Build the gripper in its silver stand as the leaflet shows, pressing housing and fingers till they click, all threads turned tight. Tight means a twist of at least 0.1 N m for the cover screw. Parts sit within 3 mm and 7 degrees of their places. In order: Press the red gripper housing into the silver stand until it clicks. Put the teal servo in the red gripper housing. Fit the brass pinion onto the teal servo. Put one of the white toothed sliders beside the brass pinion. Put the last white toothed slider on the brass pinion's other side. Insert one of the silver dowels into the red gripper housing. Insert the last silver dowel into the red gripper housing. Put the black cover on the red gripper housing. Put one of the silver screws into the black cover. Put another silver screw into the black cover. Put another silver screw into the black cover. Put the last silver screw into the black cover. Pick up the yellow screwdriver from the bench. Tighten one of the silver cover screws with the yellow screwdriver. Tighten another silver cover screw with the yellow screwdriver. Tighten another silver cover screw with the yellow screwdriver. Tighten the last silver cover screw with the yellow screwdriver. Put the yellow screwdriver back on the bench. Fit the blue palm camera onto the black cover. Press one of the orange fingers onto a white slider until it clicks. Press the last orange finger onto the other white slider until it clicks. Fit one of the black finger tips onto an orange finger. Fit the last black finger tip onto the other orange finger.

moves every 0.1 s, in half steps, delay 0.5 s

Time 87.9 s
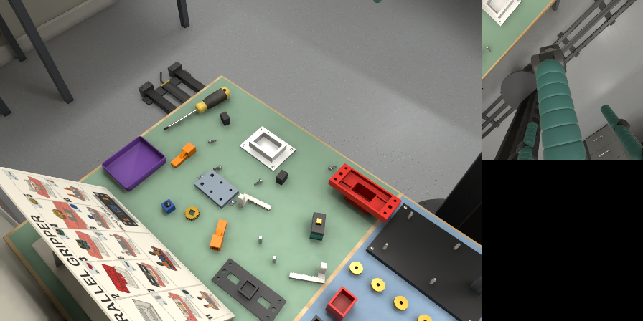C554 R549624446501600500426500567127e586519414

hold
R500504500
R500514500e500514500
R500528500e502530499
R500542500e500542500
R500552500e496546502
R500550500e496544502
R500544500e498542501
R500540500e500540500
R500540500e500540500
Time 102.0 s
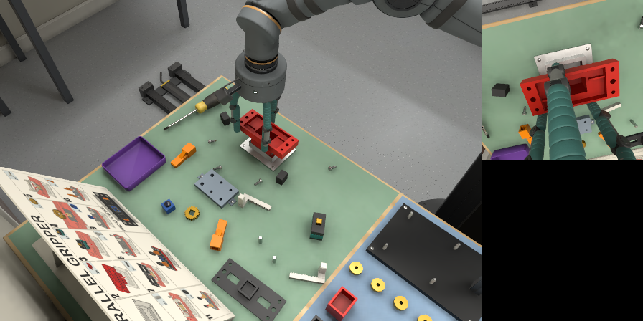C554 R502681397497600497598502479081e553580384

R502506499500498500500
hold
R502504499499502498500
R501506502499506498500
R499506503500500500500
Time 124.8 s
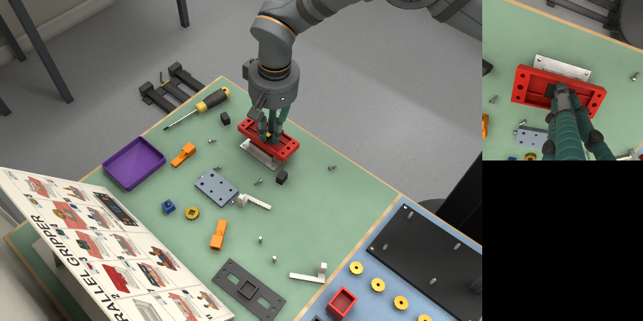C554 R509684396499600499595501532018e555576383

R498500501
hold
hold
B500495500
B500487500
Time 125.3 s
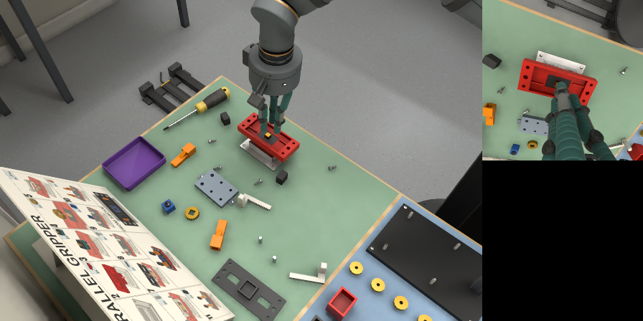C554 R509674396499600499595501532018e558570382

B500476500
B500467500
B500458500
B500451499
B500444499
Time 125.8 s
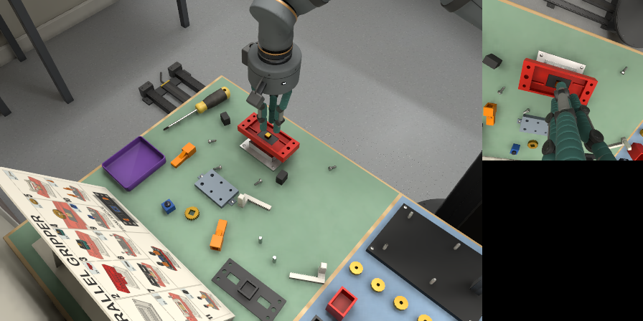C554 R509674396499600500595501532018e558570382

B500439500
B500435500
B500432500
B500430499
B500430499
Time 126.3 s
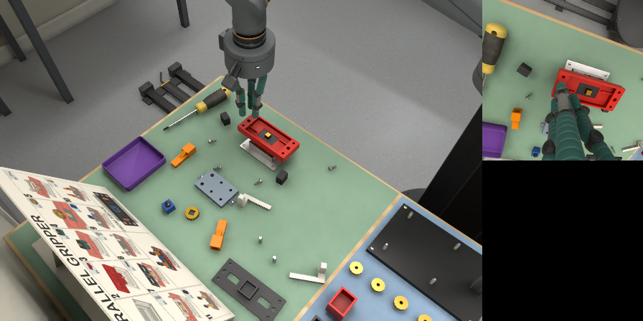C554 R495674409499600500595501532018e544570395

B500432500
B500435500
B500438500
B500444500
B500450500
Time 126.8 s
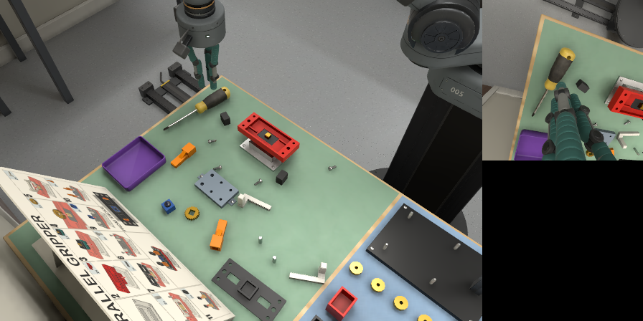C554 R469674433499600499595501532018e518570419

B500458499
B500466499
B500476500
B500485500
hold
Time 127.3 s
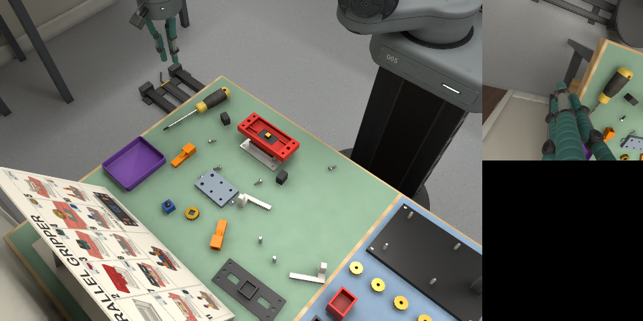C554 R443674456499600499595501531018e492570442

hold
hold
hold
hold
hold
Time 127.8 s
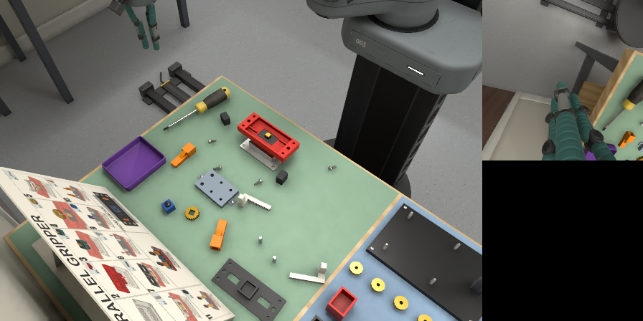C554 R431674468499600499595501531018e480570453

hold
R501498497
R503492492
R506488478500500500503
R513492449500498500500
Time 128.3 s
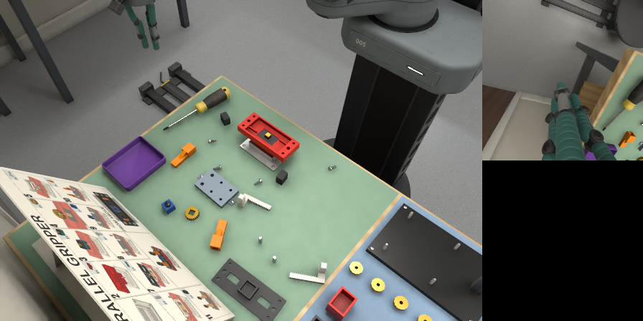C554 R431674467499600499595501531018e480570453

R521500417500494500505
R526508398502488499500
R529512394502482499503
R529514394500478500500
R529514394499476498503
R530514392499474498500
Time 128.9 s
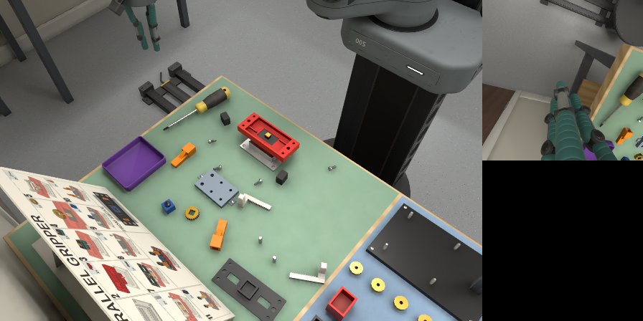C554 R433672462499600499595501532021e481568450

R530514392500474500503
R530514392500474500500
R528514392500474500503
R528514392499474498500
R528514392499474498503
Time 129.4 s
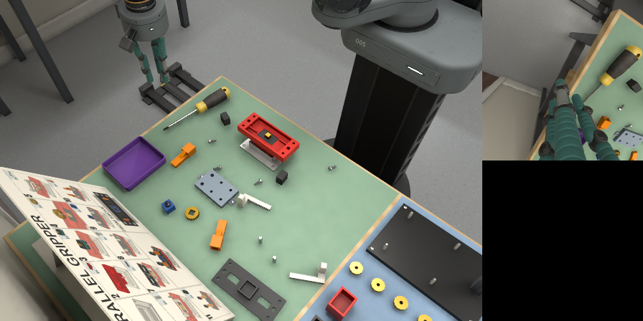C554 R440676435499600500588501547030e485563431

R528514392500474500500
R529514394500474500503
R531514393500474500500
R528514392500474500503
R528512392500476500500
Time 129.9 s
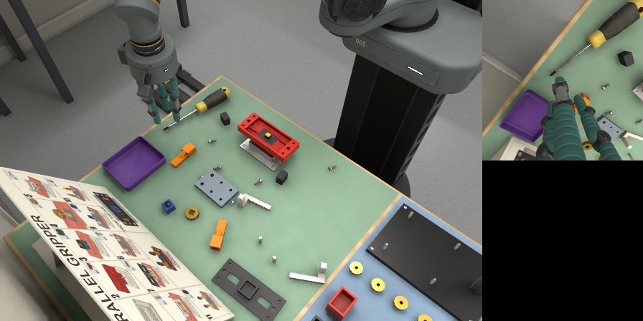C554 R449679406499600500574501567036e489563412

R529514394498480501500
R529514399497484499500
R526512407497490499503
R518508429498494501500
R512506456
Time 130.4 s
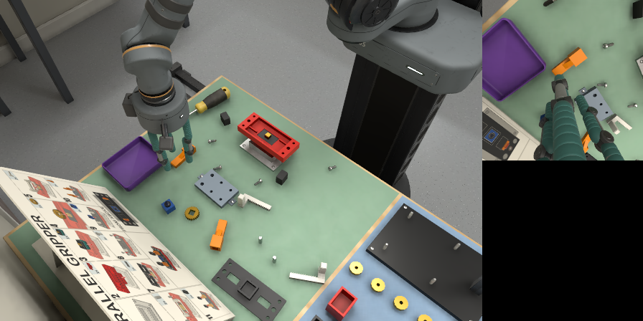C554 R457683377500600501556500583045e494566392

R505502481
hold
hold
hold
R502512499500490500500
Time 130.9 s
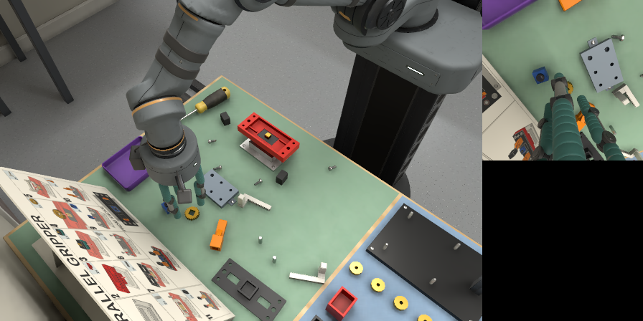C554 R464686352500600500544500590048e499573377

R503526497500480500500
R501536497500484500500
R499536498500492500500
R500528500
R499516498500498500500
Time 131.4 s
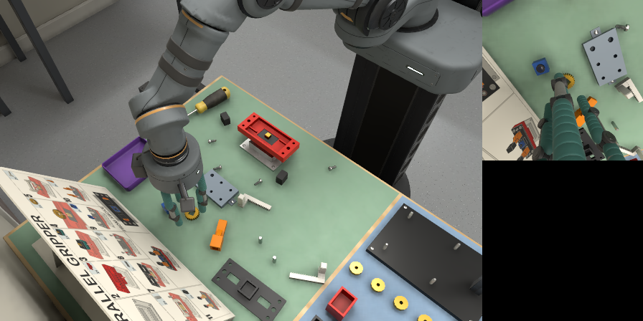C554 R464687350500600500543501590048e500573375

R500508500
hold
hold
R500498500500500500484
hold
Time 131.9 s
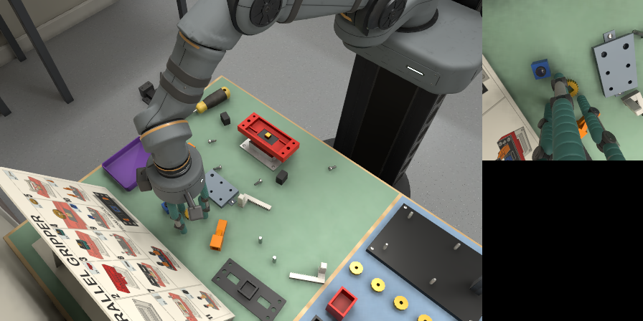C554 R465695349500600500534500594048e498579373

R500500500
hold
hold
hold
hold
hold
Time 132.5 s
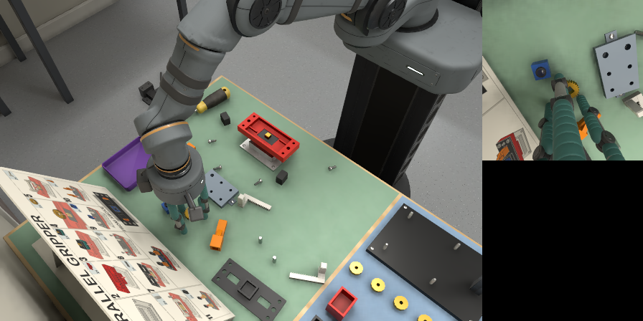C554 R465695349500600500534500594043e497579373

R500488500
R504472505
R524460525500504500500
R544456548500508500500
R561460567500516500500
R570468577500522500500
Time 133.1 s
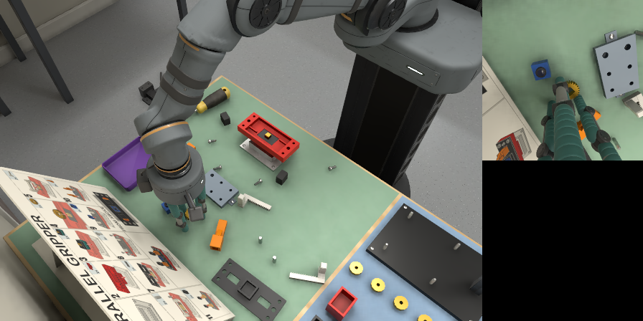C554 R465695349500600500534500594035e497579373

R573472580502526499500
R576474581501528497500
R576474581503528497500
R574476582503526497500
R573478580501524497500
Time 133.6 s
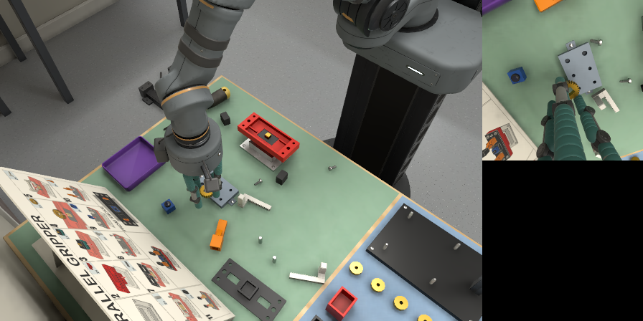C554 R475685360499600499542501591035e503566379

R570482579501522497500
R558492565503514497500e536484528
R541506546e534500514
R525514524504502498500e514512503
R510516509e500512496
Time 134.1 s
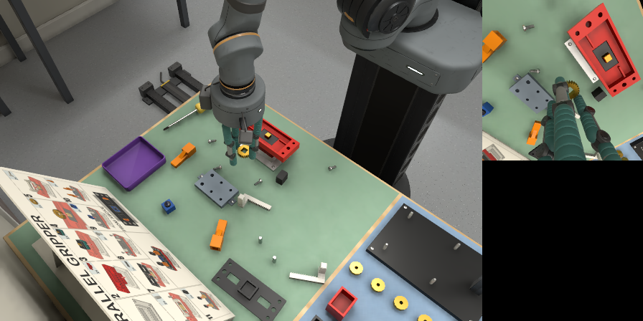C554 R495679382500600499562501578035e513551391

R499510503
hold
R500500500
hold
hold
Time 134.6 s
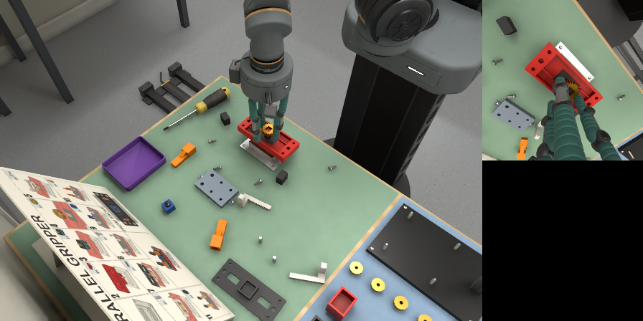C554 R506678395500600500569500572035e521547398

R499504498498498501500
R501508497
R500510500
R500508500e504506498
R500506500e504508498
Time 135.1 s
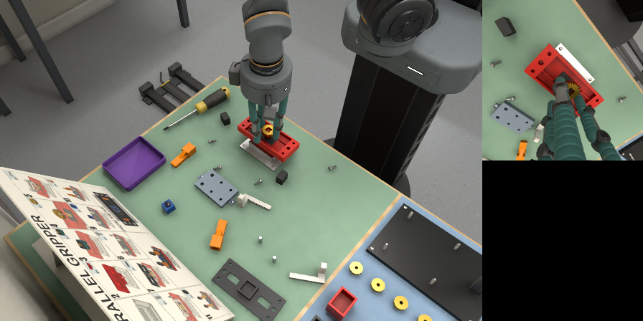C554 R506679395500600500569500572035e520549398

R502506499e506506498
R500506500e504504498
R500506500e502504499
Re502504499
hold
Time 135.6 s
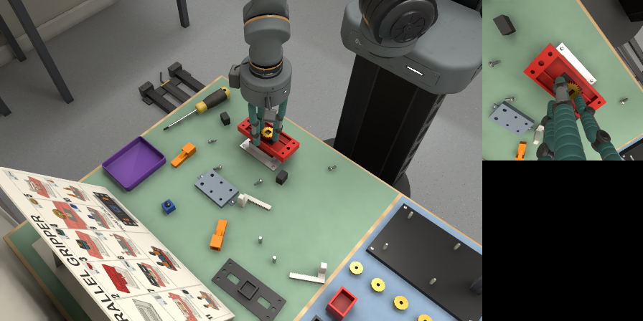C554 R506681394500600499569500573035e519550398

hold
hold
R500506500
R501512502
hold
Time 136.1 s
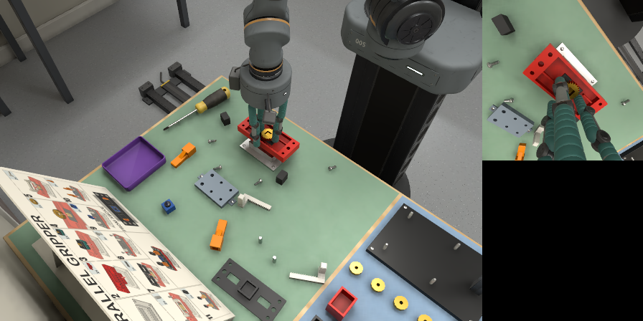C554 R506682394500600499569500573035e520552397

R500504500500500500507
hold
hold
hold
hold
R500502500e511504500
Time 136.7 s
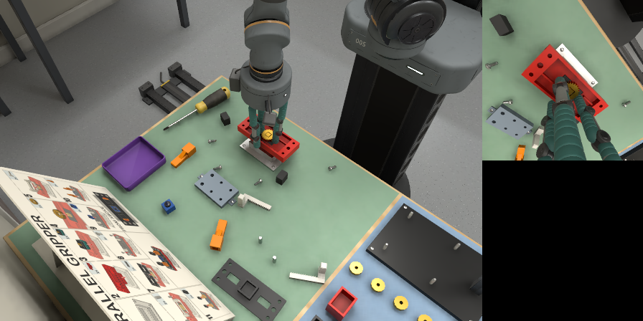C554 R506684395500600499569500573035e519553397

R500500500500500500510
R500500500500500500506
hold
R500500500
hold
hold
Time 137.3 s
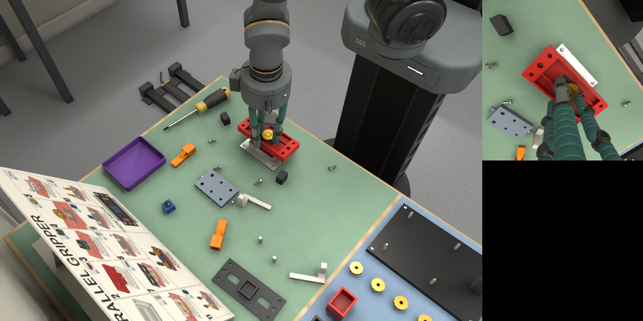C554 R506684395500600499569500573035e520553397

hold
R499482498
R497466488500498500497e537480495
R486468456500494500500e535488474
R470482419500488500494e516504452
R461500397500480500500
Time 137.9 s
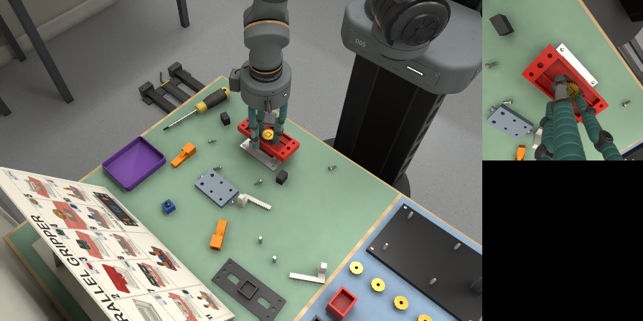C554 R506684395500600499569500573041e520553397

R459512394500476500495
R463516396500474500500
R464516400498476501500
R471514421498484501500
R480510448
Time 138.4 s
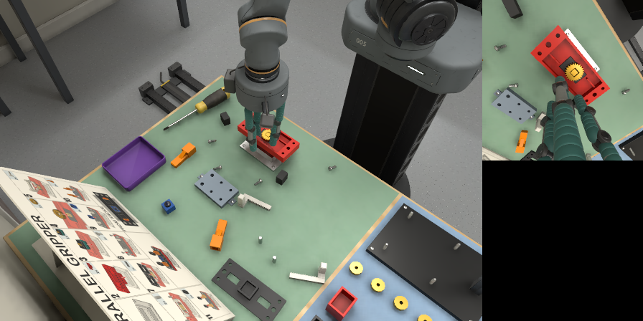C554 R503678386500600499565500576035e526551392

R490504476496498502500
R495502493496500502497
hold
R500500500
hold
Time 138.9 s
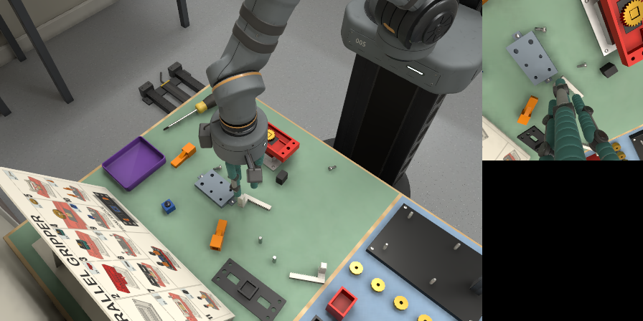C554 R493681360501600501549498587030e522559376

hold
R501512502
R498526501500498500500
R498536501
R500538500
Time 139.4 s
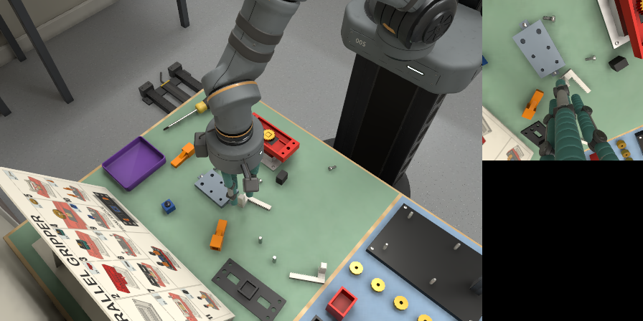C554 R492682357500600500548500588027e522561375

R500528500
R500516500
hold
R500502500
hold
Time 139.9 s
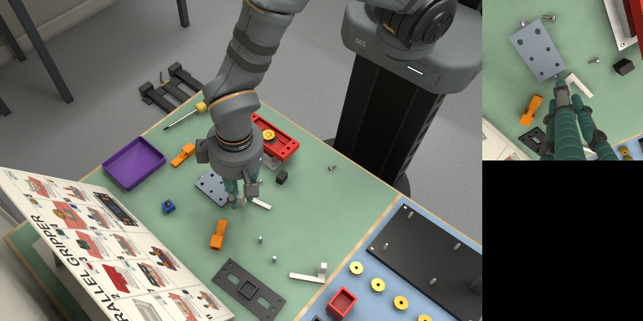C554 R492688357500600500547500588027e520564374

R500500500500500500485
hold
hold
hold
hold
hold
